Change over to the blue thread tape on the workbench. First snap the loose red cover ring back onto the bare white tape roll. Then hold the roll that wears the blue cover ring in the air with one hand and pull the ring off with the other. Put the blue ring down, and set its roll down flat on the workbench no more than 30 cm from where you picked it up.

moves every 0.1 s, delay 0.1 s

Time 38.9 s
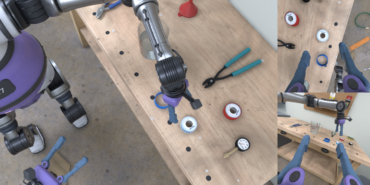C568 R456704289564500577577500436080e345715269 L540715325526595484449500414086e498664409

hold
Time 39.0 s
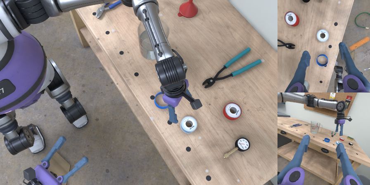C568 R456704289564500577577500436080e345715269 L540715325526595484449500414086e498664409

done
